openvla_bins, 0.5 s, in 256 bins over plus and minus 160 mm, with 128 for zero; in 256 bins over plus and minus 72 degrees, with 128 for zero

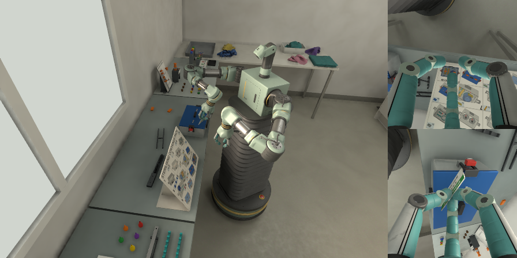R 65 -79 1609, -30 62 73, -78 -60 19, 0, tips 0 -8 147, 6 4 146, -6 4 146. L 175 86 1346, -4 68 73, 44 67 -60, 24, tips 0 20 147, 18 -10 147, -18 -10 147. Base. Camera 1143, 2 -78 -63

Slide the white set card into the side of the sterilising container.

128 128 128 128 128 128 1 128 128 128 128 128 128 128 128 128 128 128 128 128 128 128 43 128 128 128 128 128 128 128 128 128 59 28 146
